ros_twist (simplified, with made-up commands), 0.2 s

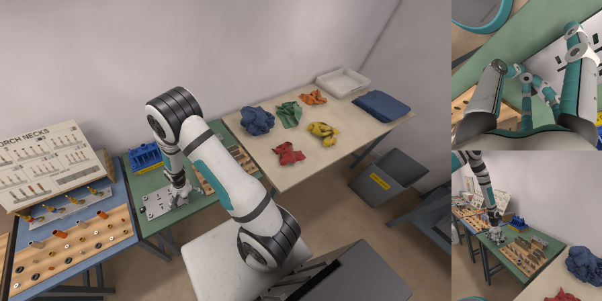R 464 146 828, 0 1 -100, 100 2 0, 18, tips 0 -20 145, 89 -29 145, 9 12 146, -9 13 146, -89 -29 145. Base. Camera 9 152 1733, 54 -30 -79, -48 -88 0

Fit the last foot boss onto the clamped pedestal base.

twist: {linear: {x: -0.001, y: 0.003, z: -0.027}, angular: {x: 0.00, y: 0.00, z: 0.00}}
gripper: {position: 0.004}
thumb: {thumb_x: 0.000, thumb_y: 0.000, thumb_z: 0.000}
index: {index_x: 0.000, index_y: 0.000, index_z: 0.000}
middle: {middle_x: 0.000, middle_y: 0.000, middle_z: 0.000}
ring: {ring_x: 0.000, ring_y: 0.000, ring_z: 0.000}
little: {little_x: 0.000, little_y: 0.000, little_z: 0.000}
cmd_vel: {linear: {x: 0.000, y: 0.000}, angular: {z: 0.00}}
